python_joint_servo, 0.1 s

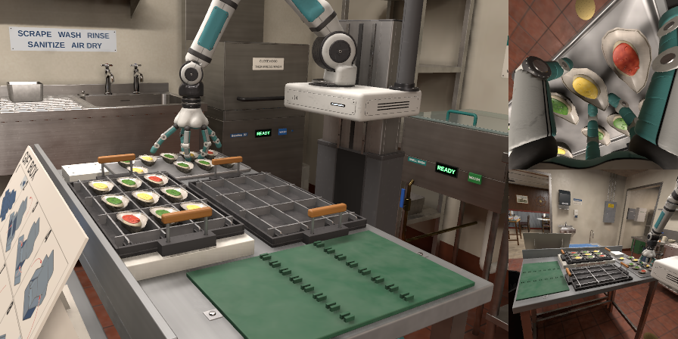R joints 29 34 120 0 25 -111, 448 -212 18, 0 0 -100, 14 99 0, 64, tips 0 -60 146, 111 -36 129, 19 26 148, -17 22 148, -111 -36 130. Torso joints 769. Base. Camera 1187 1079 377, -59 -77 -26, -80 60 3
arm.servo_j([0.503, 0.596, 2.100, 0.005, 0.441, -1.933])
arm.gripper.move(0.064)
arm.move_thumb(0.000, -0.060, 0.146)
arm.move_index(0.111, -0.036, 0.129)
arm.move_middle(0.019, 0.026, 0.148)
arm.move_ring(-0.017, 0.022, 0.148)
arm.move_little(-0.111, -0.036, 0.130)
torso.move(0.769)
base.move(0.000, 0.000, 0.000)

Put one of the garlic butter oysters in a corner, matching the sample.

arm.servo_j([0.503, 0.595, 2.101, 0.004, 0.440, -1.932])
arm.gripper.move(0.049)
arm.move_thumb(0.000, -0.053, 0.146)
arm.move_index(0.112, -0.037, 0.129)
arm.move_middle(0.013, 0.020, 0.145)
arm.move_ring(-0.010, 0.017, 0.145)
arm.move_little(-0.112, -0.036, 0.129)
